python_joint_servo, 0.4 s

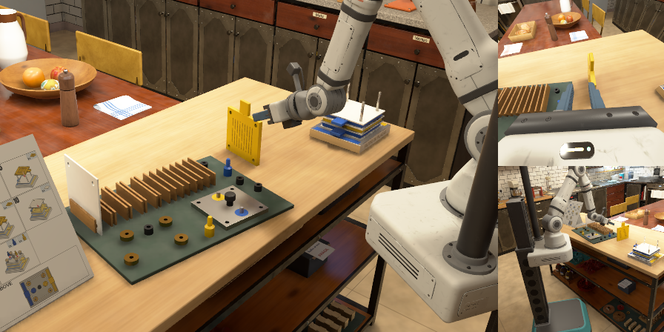R joints -32 34 133 14 -47 -4, 562 262 171, 82 29 -49, 33 -94 0, 28. Torso joints 550. Base. Camera -692 854 775, 80 -36 -48, -38 -92 5
arm.servo_j([-0.553, 0.586, 2.322, 0.250, -0.829, -0.061])
arm.gripper.move(0.028)
torso.move(0.550)
base.move(0.000, 0.000, 0.000)

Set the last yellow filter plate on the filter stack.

arm.servo_j([-0.460, 0.643, 2.142, 0.172, -0.696, -0.063])
